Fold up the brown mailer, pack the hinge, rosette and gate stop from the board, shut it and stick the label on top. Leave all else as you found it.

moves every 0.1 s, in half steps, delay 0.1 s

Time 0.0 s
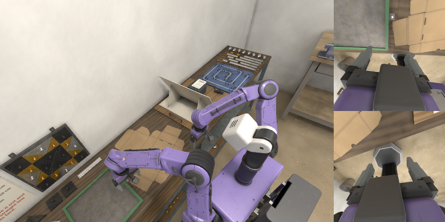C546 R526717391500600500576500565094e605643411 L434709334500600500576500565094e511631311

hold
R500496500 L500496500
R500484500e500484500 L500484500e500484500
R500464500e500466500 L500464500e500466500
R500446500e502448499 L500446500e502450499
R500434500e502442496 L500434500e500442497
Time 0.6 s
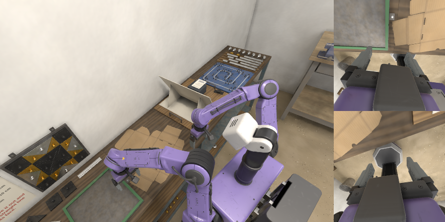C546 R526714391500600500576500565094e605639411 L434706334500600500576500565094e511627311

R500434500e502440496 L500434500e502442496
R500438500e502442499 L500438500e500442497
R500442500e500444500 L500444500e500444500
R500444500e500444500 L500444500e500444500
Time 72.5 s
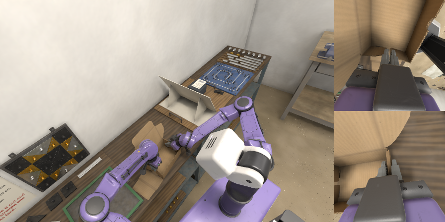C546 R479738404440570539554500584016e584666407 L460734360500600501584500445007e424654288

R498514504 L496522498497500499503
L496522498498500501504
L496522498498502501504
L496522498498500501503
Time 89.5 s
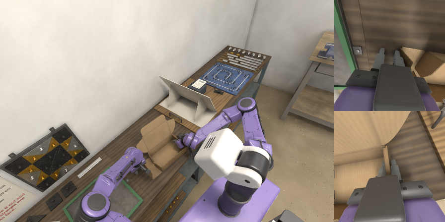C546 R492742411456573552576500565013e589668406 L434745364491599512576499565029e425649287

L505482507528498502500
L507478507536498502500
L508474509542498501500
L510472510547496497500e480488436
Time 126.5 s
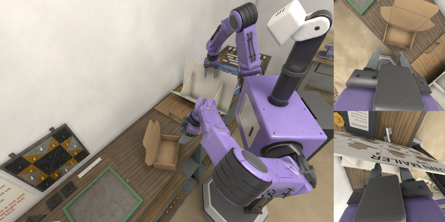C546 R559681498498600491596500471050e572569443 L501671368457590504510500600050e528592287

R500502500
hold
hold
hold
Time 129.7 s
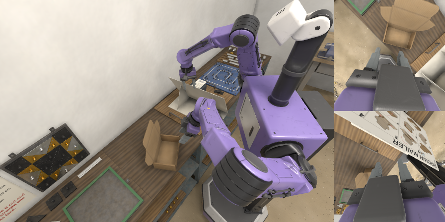C546 R520672462516599503598484510047e564572414 L501671368457590504510500600050e528592287

R512498518514432470500e494502509
R513498520514432470500e496500512
R513500520515434471500e496502505
R511500521515434471497e496502498
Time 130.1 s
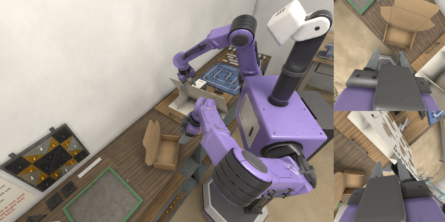C546 R522672465528594519584466542043e564572416 L501671368457590504510500600050e528592287

R510500522515434471500e499500503
R509500521515436471500e501498504
R505500516510454479500
R503500508507474488500
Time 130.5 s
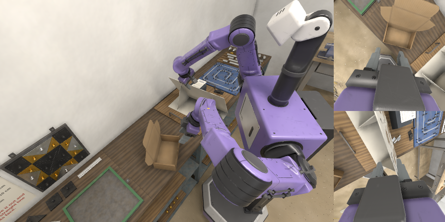C546 R524672468532587536559451564040e564572416 L501671368457590504510500600050e528592287

R501500502502490496500
R500500500
hold
hold
R508520509500500500496
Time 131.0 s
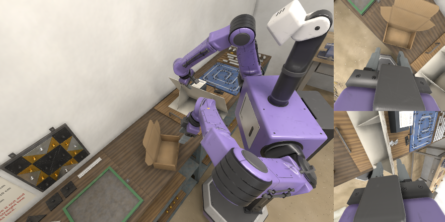C546 R524672469532586539555450566040e564572416 L501671368457590504510500600050e528592287

R516542518
R521558525500500500496
R522560526
R518552524500500500496
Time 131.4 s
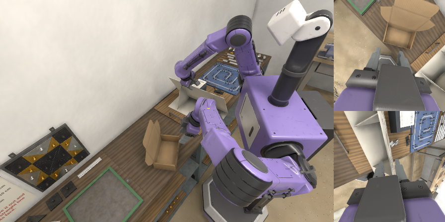C546 R526679472532586539555450566032e559573418 L501671368457590504510500600050e528592287

R518544520
R512530514500500500496
hold
hold
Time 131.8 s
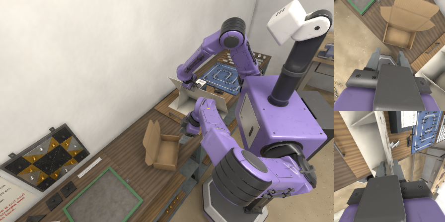C546 R528685474532586538555450566024e556575420 L501671368457590504510500600050e528592287

R500500500501500502496
hold
R502498499500500500496
R502500499
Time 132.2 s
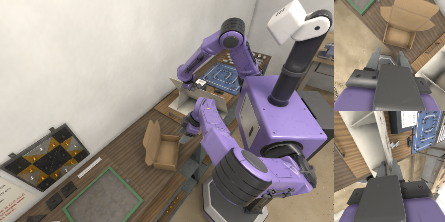C546 R528685474532586539556450566016e556575419 L501671368457590504510500600050e528592287

R500500500500500500496
hold
R500500500500500500497
hold
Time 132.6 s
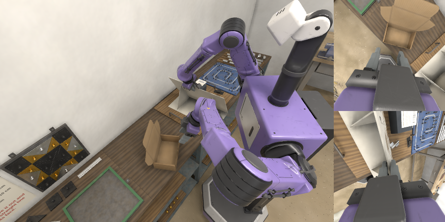C546 R529685475532586539556450566009e556575419 L501671368457590504510500600050e528592287

R499500498500500500497
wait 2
R500500500
R498500501
R489498502
R479494504
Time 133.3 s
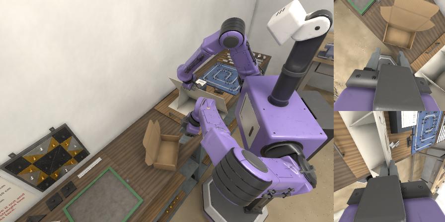C546 R528685474532586539555450567007e556575420 L501671368457590504510500600050e528592287

R465494509
R454494511
R450498511500502500500
R448498512
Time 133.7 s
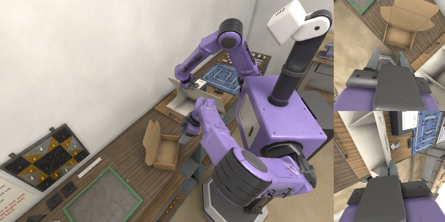C546 R523684476532587538556450566007e553577421 L501671368457590504510500600050e528592287

R447498513500502500500
R447498513
R453502512
R461504509501500502500
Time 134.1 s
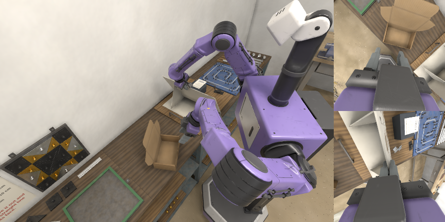C546 R515684478533587538556450566007e548580424 L501671368457590504510500600050e528592287

hold
R488502503500500500527
hold
R498500501500500500500
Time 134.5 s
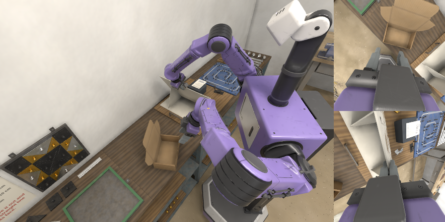C546 R511685479533587538557450565030e546581425 L501671368457590504510500600050e528592287

hold
R499496498
R492478488
R484456479e522484493
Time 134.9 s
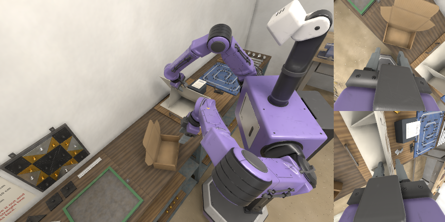C546 R510684479533587538557450565034e546581425 L501671368457590504510500600050e528592287

R478436474
R478426474
R480422477
R485424481
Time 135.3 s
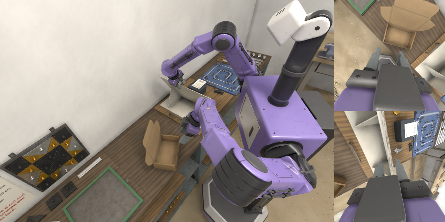C546 R507674475533587538557450565034e551578423 L501671368457590504510500600050e528592287

R491444489
R497468495
hold
hold
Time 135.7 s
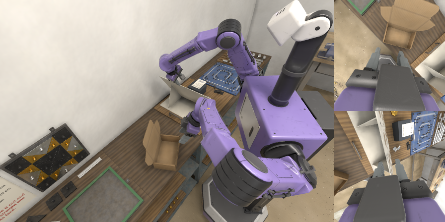C546 R506667473533587538557450565034e553576422 L501671368457590504510500600050e528592287

hold
hold
hold
R549498523497514507500 L494500458
R596498547494528513500 L485500419e522520414
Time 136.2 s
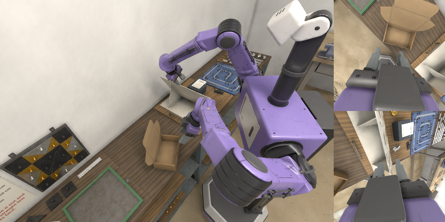C546 R507667474533587537558450565034e554576422 L501671368457590504510500600050e528592287

R639498567493540519500 L481500383e534534377
R654498571492544520500 L482498371e547546367
R656502570492546520500e573470517 L482498366e558556366
R648508568492546520500e548482500 L477500367e568566370
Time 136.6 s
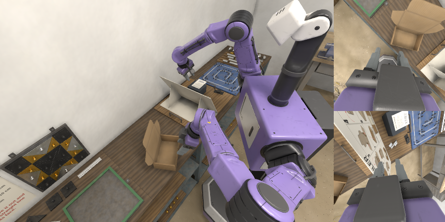C546 R529666485530592526576460552034e566569426 L498671348457590505510499599050e535598266

R635520564492546520500e516496487 L476502368e576576379
R619532558492546520500e488504493 L477502374e577580392
R601548549493546519500e469510511 L485502407
R585562542494546520500e459514532
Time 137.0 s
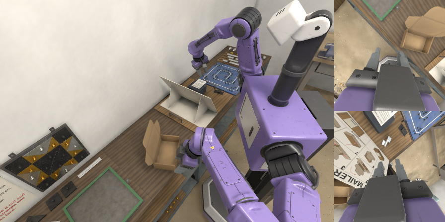C546 R549671494525596514590472532034e568569426 L494671329457590505510499599050e546611248

R566582535494546520500e457518555
R551598531494546520500e466520580
R533616521493546519500
R518628510493546519500
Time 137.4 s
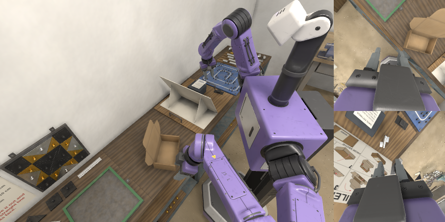C546 R558685499516599505598484509034e562572437 L494671327457590505510500599050e548612246

R507640500492546520500
R501646497493546522500
R496648498493546522500
R494642499494544520500
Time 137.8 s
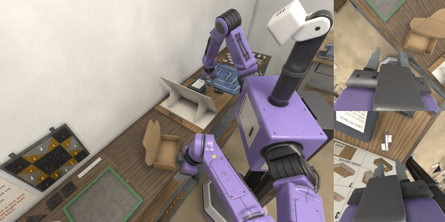C546 R559708499506600497599494484034e561580460 L494671326457590505510500600050e548612247

R494604499495532515500
hold
R498520497
R498504497 L499500496
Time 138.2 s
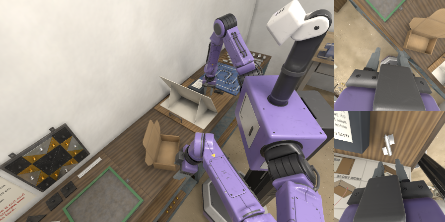C546 R559721499499600495596500471034e564587473 L494671327457590504510500600050e548612247

hold
hold
hold
hold
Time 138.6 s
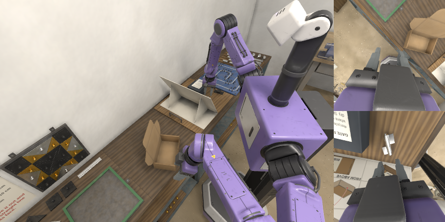C546 R559721499499600495596500471034e564587473 L494671327457590504510500600050e548612247

hold
hold
L499500498
L497500499
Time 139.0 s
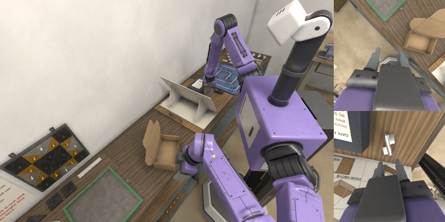C546 R558721498498600495596500471034e564587473 L493671326457590504510500600050e548612247

hold
hold
hold
hold
R506534513500498500500
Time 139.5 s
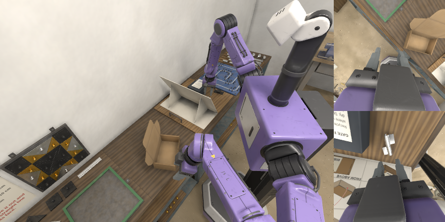C546 R558721499498600495596500471034e564587473 L493671326457590504510500600050e548612247

R509568525500496500500
R514598536
R515606538500494500500
R511590528
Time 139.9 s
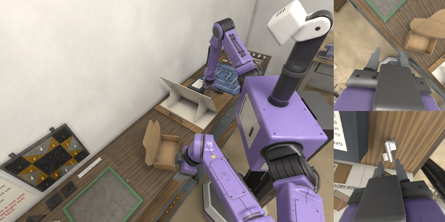C546 R560733503499600495596500473034e564598483 L493671327457590504510500600050e548612247

R508568516
R503538505
hold
hold
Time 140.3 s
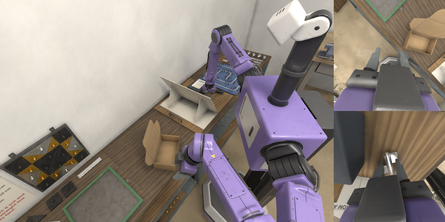C546 R561742505499600495597500474034e565605488 L493671326457590504510500600050e548612247

hold
hold
R500500500500500500478
hold
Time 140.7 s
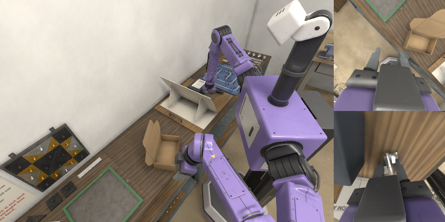C546 R561742505499600495597500474026e565606488 L493671327457590504510500600050e548612247

hold
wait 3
R500468500
R500434500
R498400501
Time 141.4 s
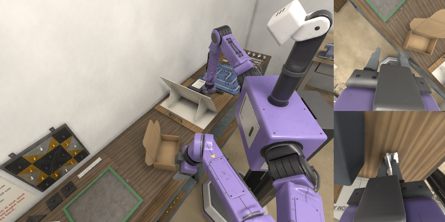C546 R561740505499600495597500474017e565602486 L493671327457590504510500600050e548612247

R496380505500496500500
R494362513500490500500
R490344525500482500500
R489332534500476500500
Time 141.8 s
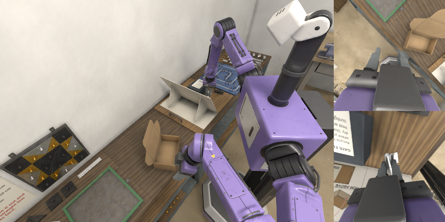C546 R560721506498600495597500477017e566587474 L493671326457590504510500600050e548612247

R488326537499474498500e504422392
R484328534499474498500e484442391
R478332529499474498500e468460392
R465344520500472500500e467472402
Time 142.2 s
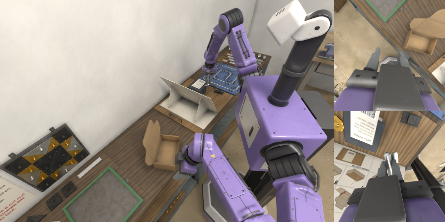C546 R558695512499600495600500490017e565576457 L493671327457590504510500600050e548612247

R453358509500472500500e469482413
R438380493500472500500e470490422
R421404475500472500500e476494430
R399436451500472500500e477498432
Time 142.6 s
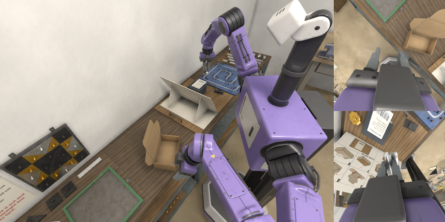C546 R551673513500600495600500505017e560574443 L493671327457590504510500600050e548612247

R378462427500472500500
R369484406500472500500
R369494387500472500500
R376498376498474501500
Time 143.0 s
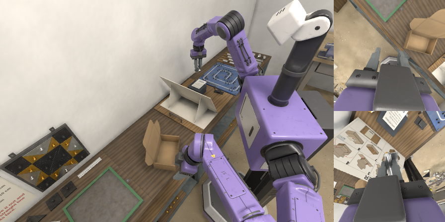C546 R532666502501600496598500521017e557574432 L493671327457590504510500600050e548612247

R383500366498474501500
R392500358498476501500
R400500351498476501500
R410500344498476501500e520498444
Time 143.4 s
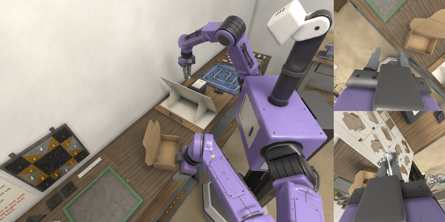C546 R514666481502600496594500534017e556575419 L493671327457590504510500600050e548612247

R419500340497476499500e534488468
R433500336498476501500e546478494
R444498331498474501500e548476507
R455498326498472501500e544478512
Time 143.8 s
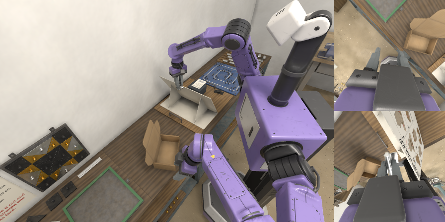C546 R501667456503600496589499546017e561573415 L493671326457590504510500600050e548612247

R463496323498472501500e533482517
R470496319498470501500e521488517
R471496318498468501500e507494517
R473496319498464501500e490502514
